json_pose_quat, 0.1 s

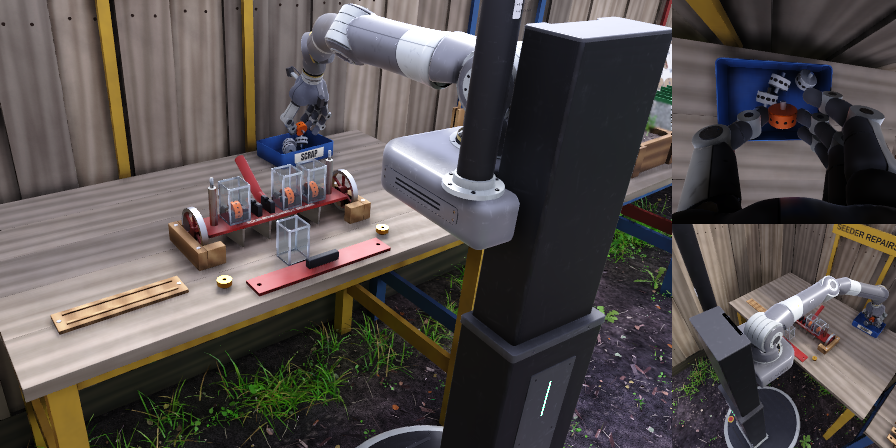R 915 -96 104, 39 -4 -92, 13 -99 10, 33, tips 0 -31 175, 30 33 178, 0 25 179, -30 32 178. Base. Camera -633 756 719, 74 -48 -47, -52 -85 4
{"arm": {"position": [0.915, -0.096, 0.104], "rotation": [0.036, 0.977, 0.076, 0.197], "gripper": 0.033, "thumb": [0.000, -0.031, 0.175], "index": [0.030, 0.033, 0.178], "middle": [0.000, 0.025, 0.179], "ring": [-0.030, 0.032, 0.178]}, "base": [0.000, 0.000, 0.000]}

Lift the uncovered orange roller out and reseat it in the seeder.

{"arm": {"position": [0.914, -0.095, 0.093], "rotation": [0.037, 0.977, 0.076, 0.197], "gripper": 0.019, "thumb": [0.000, -0.024, 0.173], "index": [0.030, 0.032, 0.178], "middle": [0.000, 0.013, 0.175]}}
